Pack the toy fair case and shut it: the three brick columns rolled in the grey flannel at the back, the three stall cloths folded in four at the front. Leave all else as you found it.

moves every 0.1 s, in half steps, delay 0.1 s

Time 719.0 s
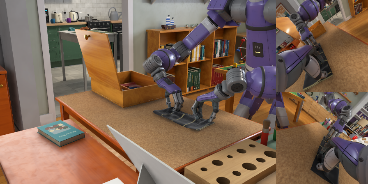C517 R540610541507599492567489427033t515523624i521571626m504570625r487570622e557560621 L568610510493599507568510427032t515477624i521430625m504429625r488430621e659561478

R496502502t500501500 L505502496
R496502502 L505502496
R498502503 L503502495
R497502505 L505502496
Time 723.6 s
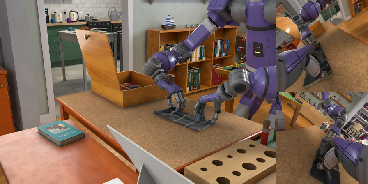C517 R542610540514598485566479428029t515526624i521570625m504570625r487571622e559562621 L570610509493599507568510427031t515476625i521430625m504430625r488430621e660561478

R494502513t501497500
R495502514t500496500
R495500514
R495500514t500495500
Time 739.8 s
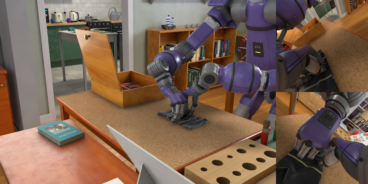C517 R540611514500600499564499423000t516537625i524551626m502549626r487547622e557557594 L554611526499600500564500423000t515460624i522446624m505447625r488451622e639563487

hold
L502508501
R498510503
hold
R498508503
hold
L502510501
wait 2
R496506502 L503506502
R496500502 L504502501
R498494503 L503496499499498497500
R498488503 L502488501
R497484501503500499500 L503484502501500498500
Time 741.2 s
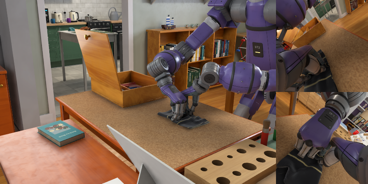C517 R540610514500600500564500423000t516538625i524552626m502549626r487547622e556557595 L554610526500600499564500423000t515460624i522446624m505447626r487451622e638562487

R498482499 L502482501501500498500
R498482499 L502484501
R497480501500502500500 L502482501501500498500
R499478502 L504480501
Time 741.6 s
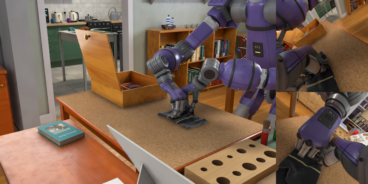C517 R540606514500600501564500423000t517538625i524552626m502549626r487547622e556556595 L554606526500600500564499423000t515460624i522446624m505447626r487451622e638561486

R499474502500502500500 L503476502501502498500
R499470502500502500500 L503474502
R499468502500504500500 L503472502500504500500
R499468502500504500500 L504470501500504500500
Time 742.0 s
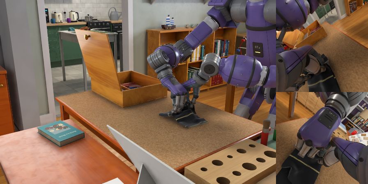C517 R540601515500600501562500422000t517538625i524552626m502549626r487547622e554556596 L555601526501600500563500422000t515460624i522446624m505447626r487451622e637560484

R501468503500504500500 L506470502501504498500
R502466501499504502500 L506470502501504498500
R502464501499504502500 L507468500
R503464499500504500500 L507466497500502500500
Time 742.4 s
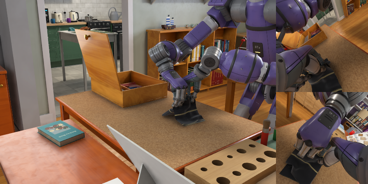C517 R541594515500600500560500420000t517538625i524552626m502549626r487547622e553555598 L556594527501600500561500420000t515460624i522446624m505447626r487451622e636558483

R504462501500504500500 L508464498500504500500
R506460499500504500500 L510462500
R506460499500504500500 L510460500500504500500
R507460500500504500500 L508462498501504498500
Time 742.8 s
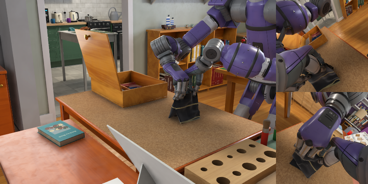C517 R542586515500600501558500418000t517538625i524552626m502549626r487547622e552553599 L558586526501600500559500419000t515460624i522446624m505447626r487451622e636555480

R504460501500504500500 L508464498501504498500
R503466499 L507470497
R503476499500502500500 L506478499500502500500
R502488501 L504490501
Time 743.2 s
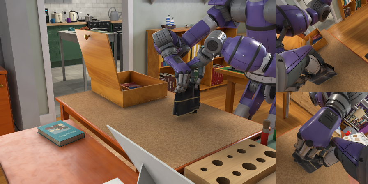C517 R543580515500600501556501417000t517538625i524552626m502549626r487547622e551552599 L559580526501600500557500418000t515460624i522446624m505447626r487451622e635553479

R500494500 L502496501
R498498499
hold
hold
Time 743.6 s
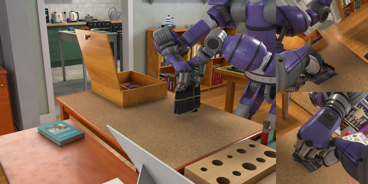C517 R543579515500600501556501417000t517538625i524552626m502549626r487547622e551552599 L559579526501600500557500418000t515460624i522446624m505447626r487451622e635553479

hold
hold
hold
hold
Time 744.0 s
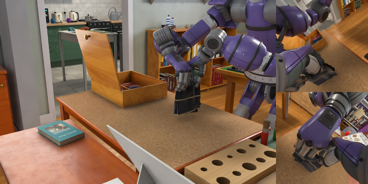C517 R543579515500600501556501417000t517538625i524552626m502549626r487547622e551552599 L559579526501600500557500418000t515460624i522446624m505447626r487451622e635553479

hold
hold
hold
R498498499 L500500500
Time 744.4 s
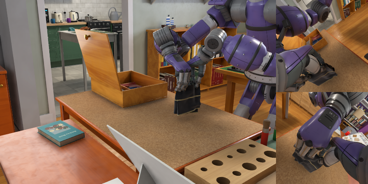C517 R543579515500600501556501417000t517538625i524552626m502549626r487547622e551552599 L559579526501600500557500418000t515460624i522446624m505447626r487451622e635553479

R501492498 L503494499
R505484496 L507486497
R511476495 L512478496
R513470495 L515470496
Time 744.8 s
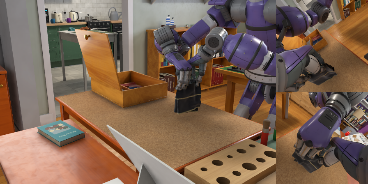C517 R545577515500600501556500417000t517538625i524552626m502549626r487547622e550551598 L560577525501600500557500418000t515460624i522446624m505447626r487451622e635552478

R513464495 L516468494
R513464495 L516468494500502500500
R514464493 L516468494
R514464493 L516466494
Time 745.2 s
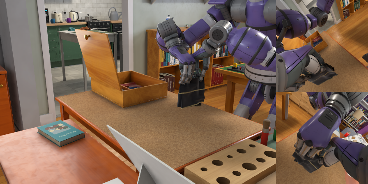C517 R548570514500600501556501417000t517538625i524552626m502549626r487547622e550549597 L564570524501600500556500417000t515460624i522446624m505447626r487451622e636549475

R514464493 L516466494
R514466493 L516468494500500500500
R512472493 L512474496
R508478496 L509480497
